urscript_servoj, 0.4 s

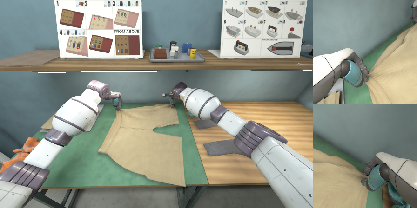R joints 90 23 -64 62 -144 60 -139, 988 -132 804, 2 -1 -100, 100 -3 2, 0, tips 23 51 151, 30 71 153, 6 70 153. L joints 70 32 -30 86 35 -75 18, 888 275 864, 0 -1 -100, -100 9 0, 0, tips 23 -48 152, 30 -68 154, 6 -65 153. Torso joints 434. Base. Head 0 37. Camera 224 0 1402, 80 0 -60, 0 -100 0
servoj([1.5701, 0.3938, -1.1138, 1.0850, -2.5080, 1.0546, -2.4173]) # right
rq_move(255) # right
set_thumb([0.023, 0.051, 0.151]) # right
set_index([0.030, 0.071, 0.153]) # right
set_middle([0.006, 0.070, 0.153]) # right
servoj([1.2290, 0.5672, -0.5155, 1.4978, 0.6154, -1.3107, 0.3123]) # left
rq_move(255) # left
set_thumb([0.023, -0.048, 0.152]) # left
set_index([0.030, -0.068, 0.154]) # left
set_middle([0.006, -0.065, 0.153]) # left
set_torso([0.434])
set_base([0.000, 0.000, 0.0000])
set_head([0.0003, 0.6477])

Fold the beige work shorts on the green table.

servoj([1.5759, 0.4216, -1.0883, 1.1535, -2.5086, 1.1124, -2.4108]) # right
set_thumb([0.024, 0.065, 0.145]) # right
set_index([0.029, 0.059, 0.149]) # right
set_middle([0.006, 0.066, 0.151]) # right
servoj([1.2299, 0.5672, -0.5155, 1.4977, 0.6155, -1.3114, 0.3119]) # left
set_thumb([0.024, -0.070, 0.143]) # left
set_index([0.029, -0.051, 0.147]) # left
set_middle([0.006, -0.060, 0.150]) # left
